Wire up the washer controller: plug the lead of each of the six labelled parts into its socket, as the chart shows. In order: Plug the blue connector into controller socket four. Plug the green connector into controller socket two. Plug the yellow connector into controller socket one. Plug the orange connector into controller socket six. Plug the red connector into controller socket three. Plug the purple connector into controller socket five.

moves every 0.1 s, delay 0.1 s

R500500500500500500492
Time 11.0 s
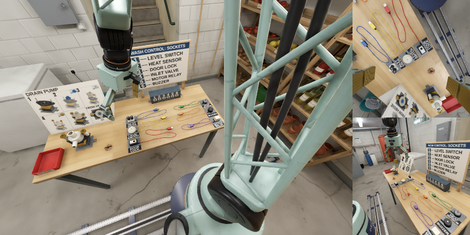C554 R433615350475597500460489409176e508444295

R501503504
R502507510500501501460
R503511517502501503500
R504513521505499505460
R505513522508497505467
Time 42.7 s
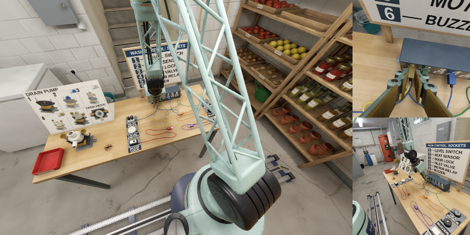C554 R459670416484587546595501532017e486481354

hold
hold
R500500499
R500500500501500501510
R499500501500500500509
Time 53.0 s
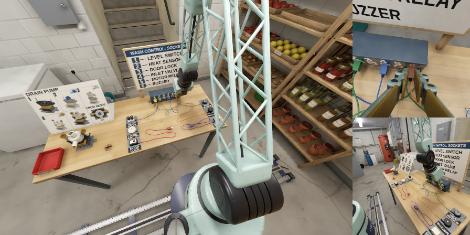C554 R504670430486588545596500529017e521480368

R498500507
hold
R499500503
R501500499
R501500498
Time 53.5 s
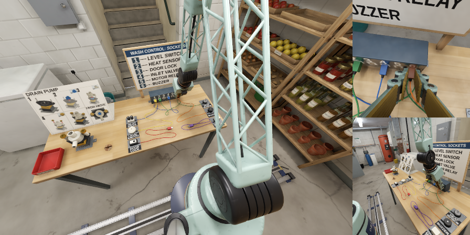C554 R504670430486588546596500529017e521480368

hold
hold
R500500500500500500500
R499501500501500500510
R499500501501500500509
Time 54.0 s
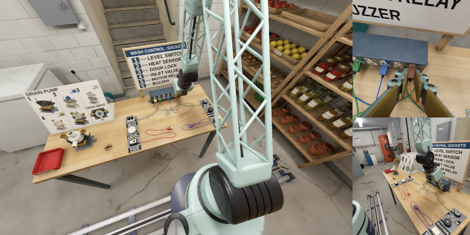C554 R504670430485587547596500529017e521481368

hold
hold
hold
hold
R501494496
R502486490
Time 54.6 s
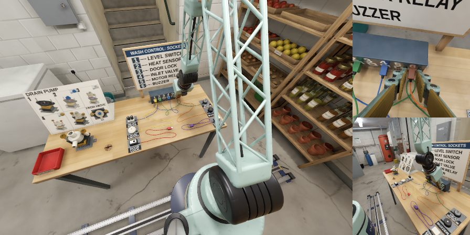C554 R504670430485587548596500529026e521480367

R500478478500504500500
R497477469499508500500
R492484467499513500500
R490493471499517500504
R489500473499519499500
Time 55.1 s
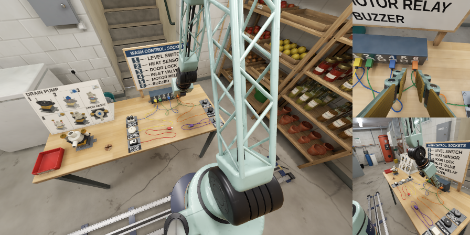C554 R502660417491587549599501515026e514471354

R490500473499520498507
R489500474499520499500
R489501474499519499500
R490500474499519499500
R490500474499520499500
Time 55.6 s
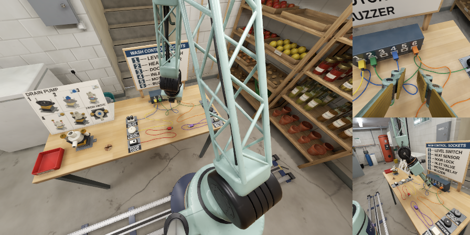C554 R497660403509587549598501479033e496470345

R490501474499520499500
R489501474499519499500
R489501475499519499500
R490500474499520499500
R490500474498520499500
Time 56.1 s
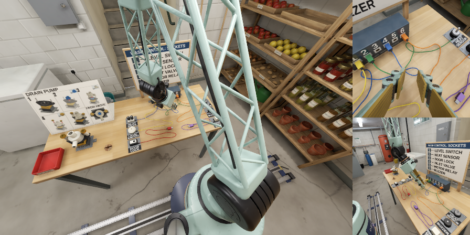C554 R491660389526587542584502446033e481470336

R490501474498519500500
R489501475498519500500
R489501474498519500500
R489501474499520500500
R489501474499520500500
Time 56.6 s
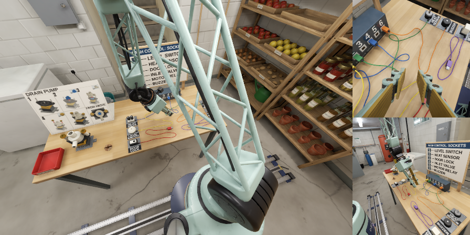C554 R486659375538587530559501419033e472471329

R489501475498519500500
R490502474498519500500
R489508472498518500500
R488515472498516501500
R492519481498510501500
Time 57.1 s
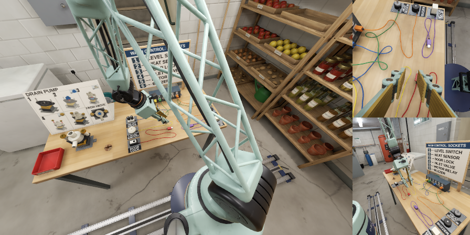C554 R480661360546587515528501404033e464475326

R497518492
R499511499
R500504500499501501500
hold
hold
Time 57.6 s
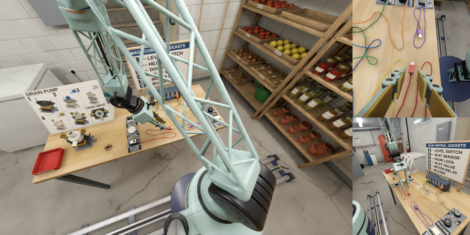C554 R478667357547588511522500402033e461479329

R505509501
R509518502
R511523503
R511521502
R509515502
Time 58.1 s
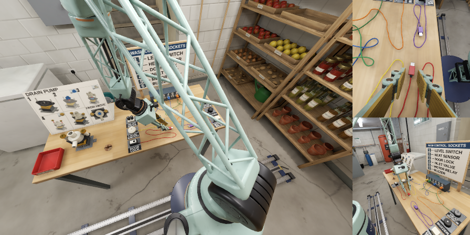C554 R482675358547588510522500402033e458485336

R505508501
R502503500
hold
hold
R500500500500500500467
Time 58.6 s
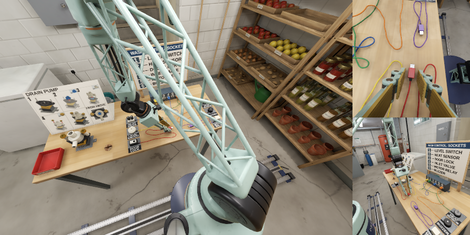C554 R484678358546588510522500402033e457487338

hold
hold
hold
hold
hold
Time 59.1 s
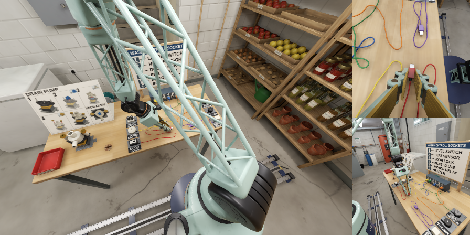C554 R484678358546588510522500402017e457487338

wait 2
R500492500
R500484501500499500500
R500475502500493500500
R499471505500487499500
R500474509500484499500
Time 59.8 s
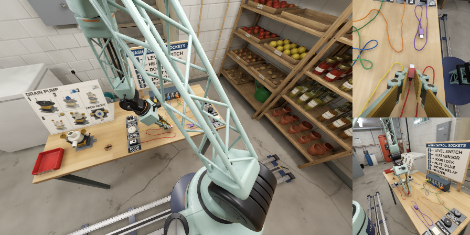C554 R484670359545588513529500404017e463478331

R500483515501482499500
R499491520501481499500
R498495521501481499500
R498498522501481500500
R498499522501481500500
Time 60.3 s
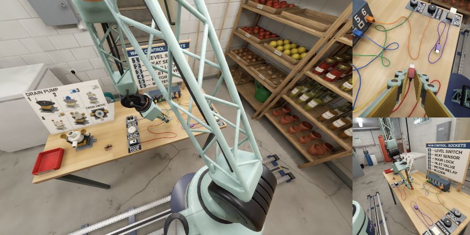C554 R483663368539588527559499420017e469473329

R498499522501481500500
R498499522501481501500
R498499522501481501500
R498499522502481501500
R498500522501481501500
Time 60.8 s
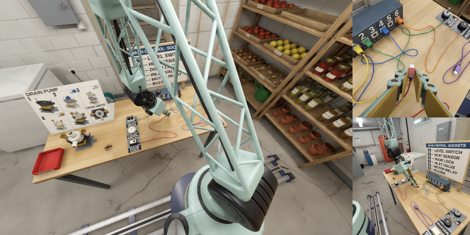C554 R483663380526588539584499445017e475472333

R499500521501481501500
R499499522501481501500
R498499522501481501500
R498500522501481500500
R498500522501481501500
